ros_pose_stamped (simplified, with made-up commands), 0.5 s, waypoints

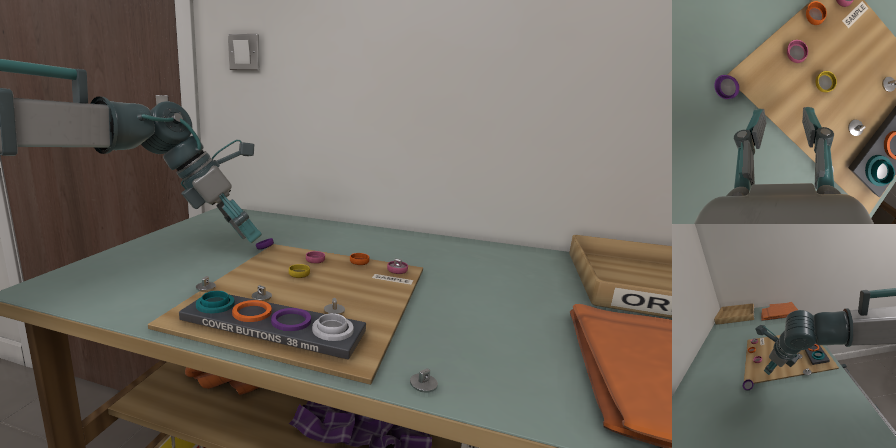R 362 676 70, 50 30 -81, 70 -69 18, 48. Camera 768 -1 320, -31 91 -28, 94 33 3
pose: {position: {x: 0.3622, y: 0.6763, z: 0.0701}, orientation: {x: -0.868, y: -0.392, z: -0.304, w: 0.034}}
gripper: {position: 0.0483}

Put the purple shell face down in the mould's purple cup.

pose: {position: {x: 0.3317, y: 0.7716, z: 0.0548}, orientation: {x: -0.855, y: -0.377, z: -0.356, w: 0.007}}
